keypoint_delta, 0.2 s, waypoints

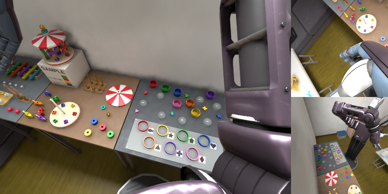R -255 109 140, -47 35 -81, -37 75 54, 81, tips 13 -10 103, 18 89 104, 3 90 105, -11 90 102, -24 88 86. Base. Head -20 54. Camera 679, 0 81 58, 100 0 0

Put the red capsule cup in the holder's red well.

R516543537466395532464421476 B500500500 E501500
